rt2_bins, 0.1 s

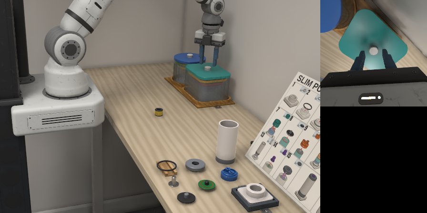R 629 84 152, -1 -1 -100, 70 -71 0, 44. Base. Camera -158 -1463 671, 33 86 -38, 94 -34 4

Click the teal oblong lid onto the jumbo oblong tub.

0 124 128 142 129 128 128 61 128 128 128
